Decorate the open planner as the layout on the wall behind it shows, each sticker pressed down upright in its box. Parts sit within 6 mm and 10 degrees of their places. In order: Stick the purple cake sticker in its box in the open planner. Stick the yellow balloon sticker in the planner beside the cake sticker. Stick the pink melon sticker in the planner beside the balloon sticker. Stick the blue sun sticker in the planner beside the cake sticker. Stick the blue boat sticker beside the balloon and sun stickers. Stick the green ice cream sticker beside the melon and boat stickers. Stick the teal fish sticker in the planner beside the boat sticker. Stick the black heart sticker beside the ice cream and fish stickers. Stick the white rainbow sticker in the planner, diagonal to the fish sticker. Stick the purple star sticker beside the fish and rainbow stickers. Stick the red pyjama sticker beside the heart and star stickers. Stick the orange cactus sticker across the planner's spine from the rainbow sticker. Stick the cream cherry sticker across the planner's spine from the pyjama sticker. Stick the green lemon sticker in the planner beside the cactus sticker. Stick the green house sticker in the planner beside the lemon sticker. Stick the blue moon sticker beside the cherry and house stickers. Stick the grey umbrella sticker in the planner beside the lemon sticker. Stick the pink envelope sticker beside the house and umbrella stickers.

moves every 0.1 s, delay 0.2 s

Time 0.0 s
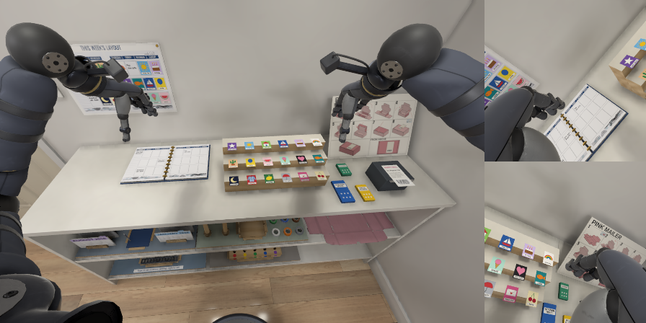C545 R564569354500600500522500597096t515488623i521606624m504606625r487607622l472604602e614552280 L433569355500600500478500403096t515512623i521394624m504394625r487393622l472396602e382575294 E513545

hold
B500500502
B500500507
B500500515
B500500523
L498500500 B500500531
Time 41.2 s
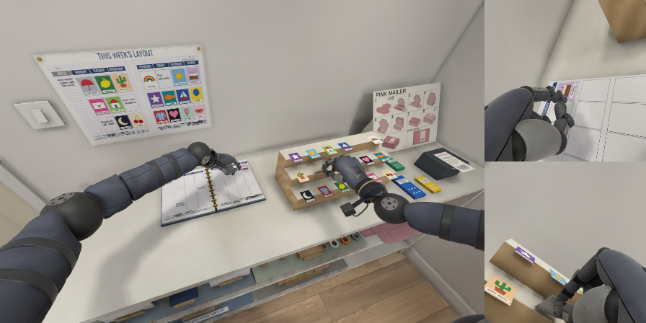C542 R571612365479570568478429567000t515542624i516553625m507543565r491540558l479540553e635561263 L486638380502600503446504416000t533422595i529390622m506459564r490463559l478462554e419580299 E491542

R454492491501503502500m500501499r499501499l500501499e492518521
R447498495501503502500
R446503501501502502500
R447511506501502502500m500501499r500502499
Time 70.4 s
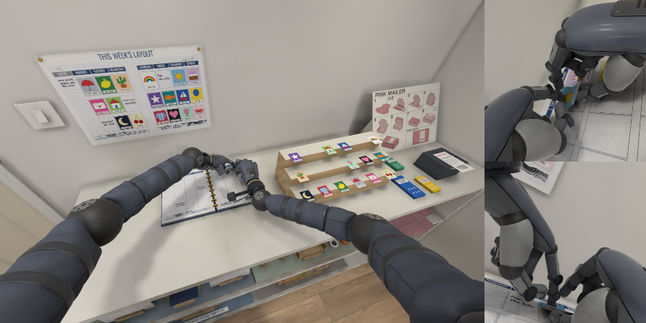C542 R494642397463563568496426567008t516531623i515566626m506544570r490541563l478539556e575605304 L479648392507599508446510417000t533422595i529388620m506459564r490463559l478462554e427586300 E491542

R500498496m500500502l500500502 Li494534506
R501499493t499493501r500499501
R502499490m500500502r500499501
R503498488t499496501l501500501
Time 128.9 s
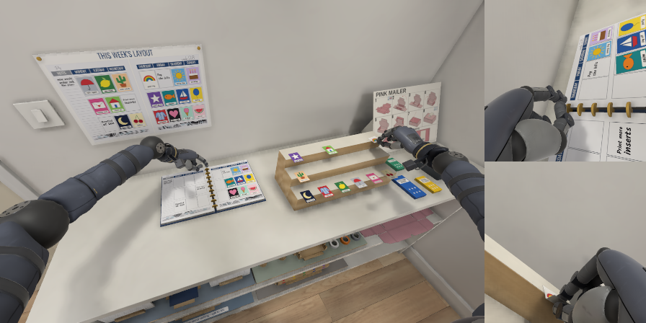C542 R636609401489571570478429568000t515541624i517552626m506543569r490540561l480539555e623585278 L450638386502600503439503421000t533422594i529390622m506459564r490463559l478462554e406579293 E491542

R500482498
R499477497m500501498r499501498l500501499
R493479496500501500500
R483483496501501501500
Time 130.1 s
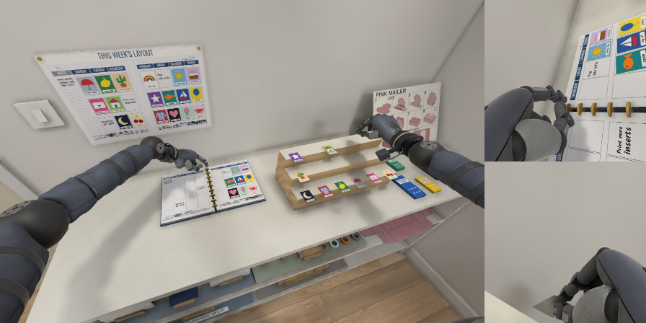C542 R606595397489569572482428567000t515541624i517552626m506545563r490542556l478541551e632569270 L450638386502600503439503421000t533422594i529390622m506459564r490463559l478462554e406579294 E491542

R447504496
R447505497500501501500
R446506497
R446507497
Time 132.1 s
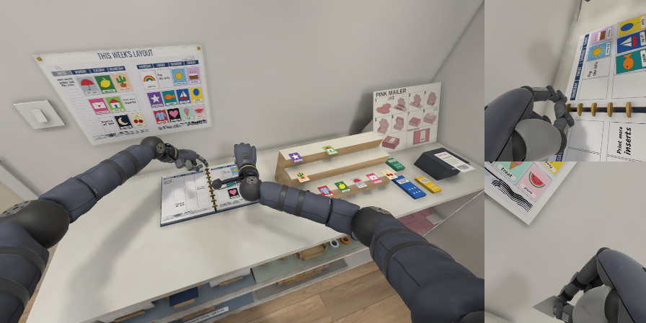C542 R494620392490565575493424565000t515541624i517552626m506545563r490542556l478541551e575603306 L450638386502600503439503421000t533422594i529390622m506459564r490463559l478462554e406579294 E491542

R468528498500501501500e462505498
R478525498501501501500e471505497
R490521499
R497515499500500501500
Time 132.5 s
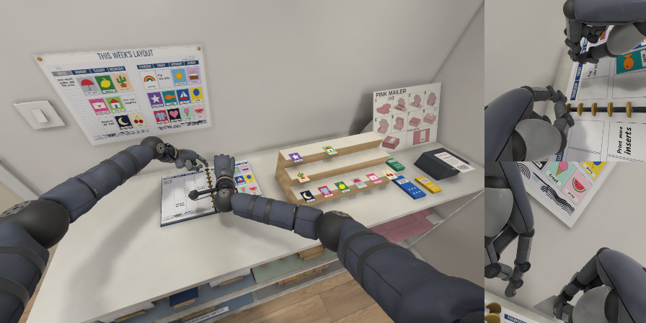C542 R476632391490565576495424564000t515541624i517552626m506545563r490542556l478541551e556607306 L450638386502600503439503421000t533422594i529390622m506459564r490463559l478462554e406579294 E491542

R501512498
R501511496
R501509496
R501507497t503511496r500501499
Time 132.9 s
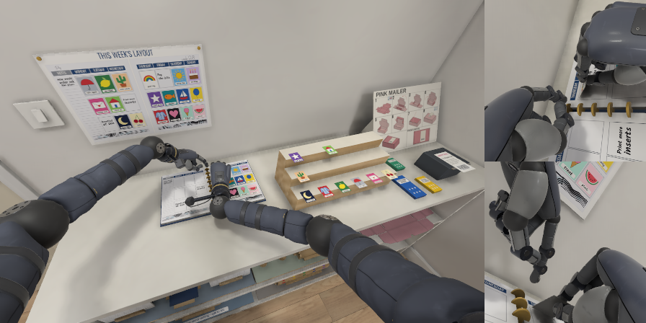C542 R474639390490564576496423564000t515541624i517552626m506545563r490542556l478541551e551609304 L450638386502600503439503421000t533422594i529390622m506459564r490463559l478462554e406579293 E491542

hold
R501501500
hold
hold
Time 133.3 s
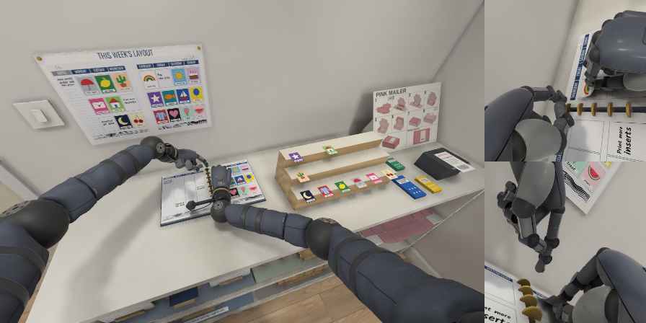C542 R474642389490564576496423564000t515541624i517552626m506545563r490543556l478541551e551610303 L450638386502600503439503421000t533422594i529390622m506459564r490463559l478462554e406579294 E491542

L506502501
L513504501500501499500
L519508500
L519510500
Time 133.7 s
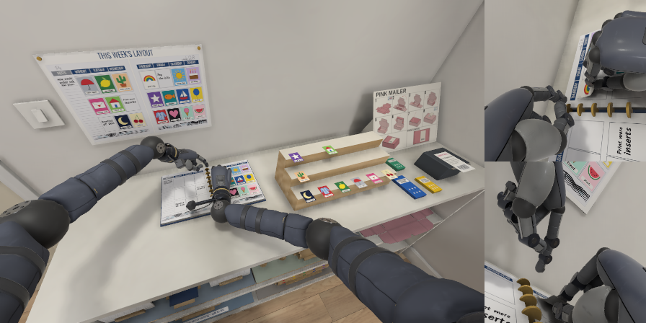C542 R474643389490564576496423564000t515541624i517552626m506545563r490543556l478541551e551610303 L451638386502600503439503421000t533422594i529390622m506459564r490463559l478462554e407579294 E491542

L516511500
L511511500
L504513499
L498515497
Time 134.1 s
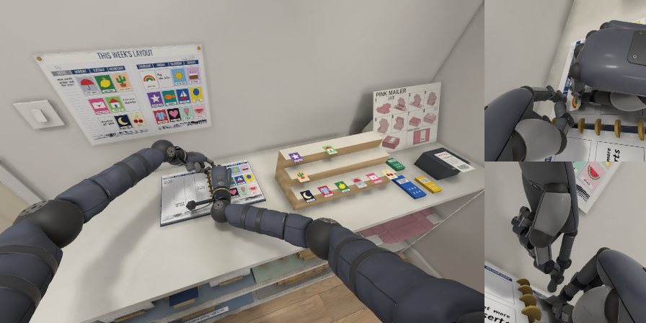C542 R474643389490564576496423564000t515541624i517552626m506545563r490543556l478541551e551610303 L459642386503600503438504421000t533422594i529390622m506459564r490463559l478462554e411581295 E491542

L492516495
L488518494
L491517495
L494514497i497505502
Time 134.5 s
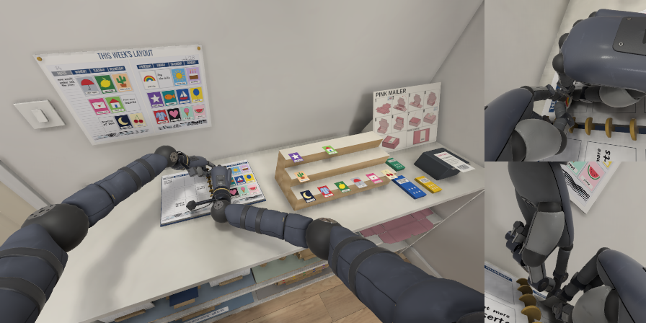C542 R474643390490564576496423564000t516541624i517552626m506545563r490543556l478541551e551610303 L459647386504600504438506422000t533422594i530386619m506459564r490463559l478462554e412584295 E491542

Li496508504
Li496511505
Li495513506
L496512499i495514507
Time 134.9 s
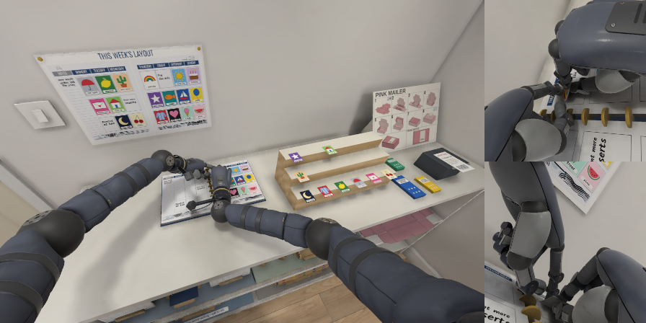C542 R474643390490564576496423564000t516541624i517552626m506545563r490543556l478541551e550610304 L457649385506600506438508422000t533422594i532379616m506459564r490463559l478462554e410586293 E491542

L495514498i494516507
Li494517507
L495514498i493518508
Li493519508
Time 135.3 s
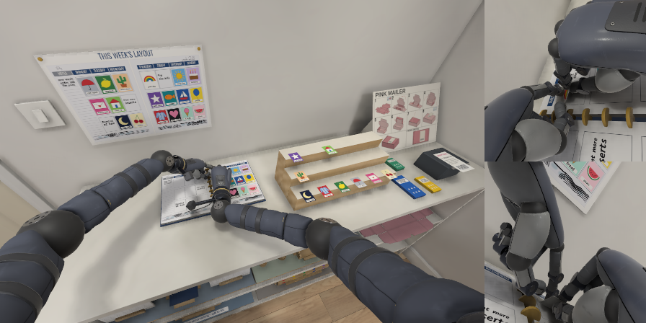C542 R474642390490564576496423564000t516541624i517552626m506545563r490543556l478541551e550610304 L457649386506600506438509422000t533422594i532380616m506459564r490463559l478462554e410586293 E491542

Li493521508
Rt501508497i501492497
Rt500503499i500497499 Li493523508
Rt500499500i500501500 Li493524508
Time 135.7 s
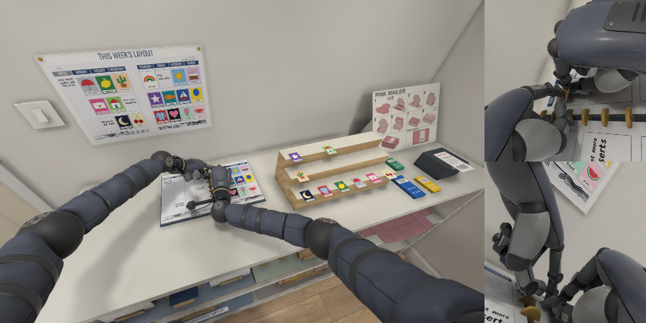C542 R474642390490564576496423564000t516541624i517552626m506545563r490543556l478541551e550610304 L457649385507600507438510422000t533422594i531381617m506459564r490463559l478462554e409587293 E491542

Rt500498500i500502500 Li492525508
Rt500497500i499504500 Li493526508
Rt500496500i499505500 L493515498i493527508
Rt499489500i498511500m500498503r500498504l500500503 Li493528508
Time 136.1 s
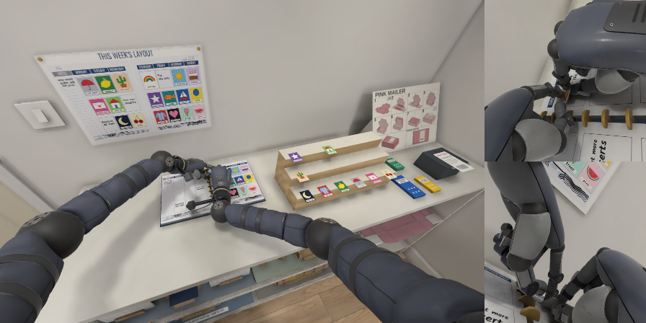C542 R474642390490564576496423564000t516539624i517553626m506545563r490543556l478541551e550610304 L457648386507600507438510422000t533422594i530382618m506459564r490463559l478462554e409587293 E491542

Rt499489500i499509500m500499503l500499503 Li493529508
Rt498488500m500499507r500498507l501498506 Li493530508
Rt498489500m500500504 Li493531508
Rt498489500r500500504l500500503 Li493531508
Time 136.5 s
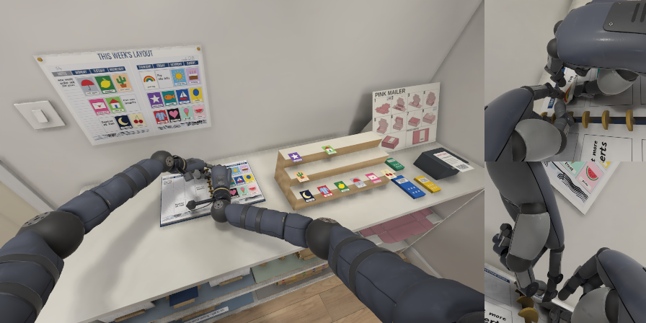C542 R474642390490564576496423564004t516533624i515562625m506544565r490541559l478541553e550610304 L457648386507599507438510422000t533422594i530384618m506459564r490463559l478462554e409587293 E491542

R499502499t498489501m500500502r500500502l500500502 Li493531508
R499501498t497488502r500500502l500500502 Li493532508
R499500496m500500502r500500502
R500500494m500500502 Li493533507
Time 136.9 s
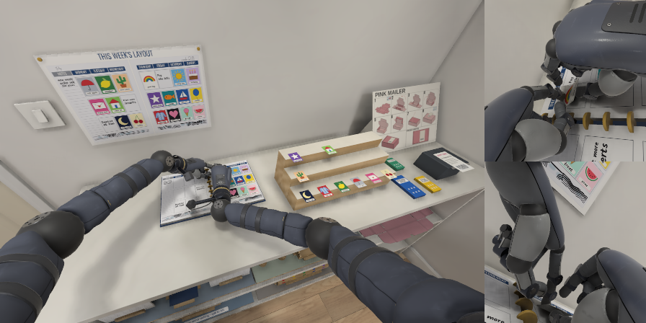C542 R474641390490563577496423563009t516530623i515564626m507543570r490541564l478540558e550610304 L458648386508599507438511422000t533422594i529386619m506459564r490463559l478462554e409586293 E491542

R501500491m500500502
R502500488t497492501m500500502
R503499490t498495501m500500502
R504497491t499497501 L492516498
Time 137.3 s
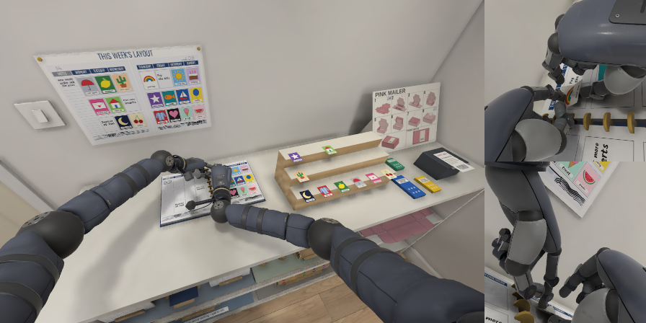C542 R474640388489564577496423564014t514524624i515564626m507543572r490541566l478539559e552610304 L458648386508599508438511422000t533422594i529387620m506459564r490463559l478462554e409587293 E491542

R509492489499498500500t500500501e522498501 L498507501i494533506
R518486488498496501500t502507500 L504496503i494533506e509486510
R532481489497494501500t502509499 L505491501i495529504
R543479490497493502500 L504490497i497521501
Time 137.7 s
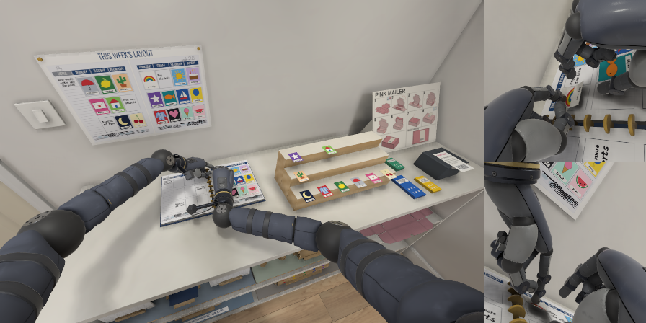C542 R477638382489564576496423564019t513520625i515564626m507543574r490541566l478539559e559611303 L459647386507600507438510422000t533422594i527392622m506459564r490463559l478462554e410586294 E491542

R548478490497493502500 L504495492i499505500
R549477491497493502500e560477492 L503500490i502486499
R550477492498494502500e558472489 L499511491i504475497
R549478493498494502500e555470485 L496517494i506477496
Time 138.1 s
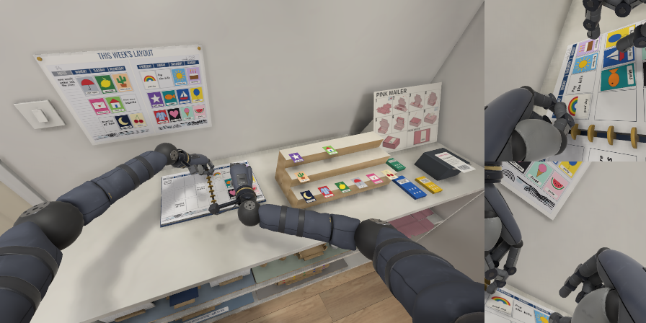C542 R494629377480567572491426567010t515529624i515564626m507543574r490541566l478539559e582606300 L461643385504600503438505421000t533423595i522419626m506459564r490463559l478462554e410582294 E491542

R548479493497494501500 L495515496i504485496
R548479494497494501500 L497510498i504492497
R549479495497494502500 L503501500i503496498
R550479495497493502500 L508492500
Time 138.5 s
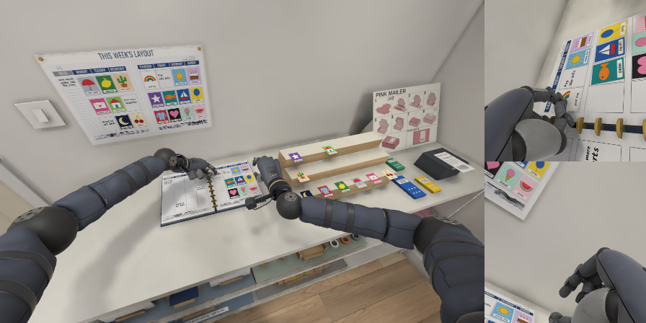C542 R515619374472569567487428568010t515529624i515564626m507543574r490541566l478539559e606593295 L460646383504600504439506421000t533422594i527392622m506459564r490463559l478462554e408584293 E491542

R549478494497493502500e537459468 L509491495
R548478493498494502500e531461467 L505495489i500501501
R543481495498494502500 L498507489i499502501
R536486497497494501500 L495515494
